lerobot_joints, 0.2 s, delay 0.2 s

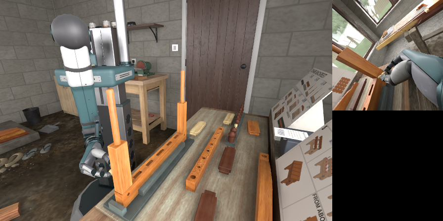R joints -37 81 119 -95 95, 427 321 865, 26 95 -15, 93 -29 -22, 2, tips 15 34 124, 16 58 125, 7 44 63. Torso joints 756. Base. Camera 773 577 1199, -92 -20 -34, -21 98 -2
{"j1.pos": -37.3, "j2.pos": 81.3, "j3.pos": 118.5, "j4.pos": -95.3, "j5.pos": 94.8, "grip.pos": 2, "thumb_x.pos": 15.4, "thumb_y.pos": 33.7, "thumb_z.pos": 123.9, "index_x.pos": 15.8, "index_y.pos": 57.9, "index_z.pos": 125.3, "middle_x.pos": 6.7, "middle_y.pos": 44.2, "middle_z.pos": 62.7, "t1.pos": 756.4, "forward.pos": 0.0, "left.pos": 0.0, "turn_left.pos": 0.0}

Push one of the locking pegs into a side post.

{"j1.pos": -36.3, "j2.pos": 90.4, "j3.pos": 107.4, "j4.pos": -98.6, "j5.pos": 102.1, "grip.pos": 0, "thumb_x.pos": 16.6, "thumb_y.pos": 45.6, "thumb_z.pos": 120.8, "index_x.pos": 17.8, "index_y.pos": 45.8, "index_z.pos": 121.2, "middle_x.pos": 6.6, "middle_y.pos": 44.1, "middle_z.pos": 63.4, "t1.pos": 756.4, "forward.pos": 0.0, "left.pos": 0.0, "turn_left.pos": 0.0}
